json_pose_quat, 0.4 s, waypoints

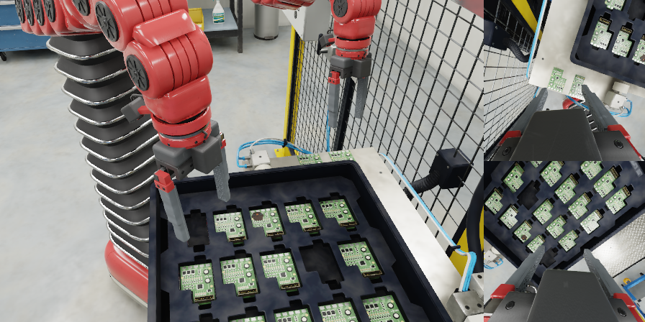R 636 -432 1197, 9 3 -100, -2 -100 -4, 80. L 667 12 1130, 15 -13 -98, -36 -93 7, 69. Camera 909 -713 1618, -45 62 -64, 81 58 0
{"right": {"position": [0.636, -0.432, 1.197], "rotation": [0.018, -0.999, 0.009, -0.045], "gripper": 0.080}, "left": {"position": [0.667, 0.012, 1.130], "rotation": [0.052, 0.979, -0.179, 0.085], "gripper": 0.069}}

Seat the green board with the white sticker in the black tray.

{"right": {"position": [0.637, -0.432, 1.197], "rotation": [0.019, -0.999, 0.009, -0.044]}, "left": {"position": [0.612, -0.019, 1.043], "rotation": [0.081, 0.909, -0.359, 0.196]}}
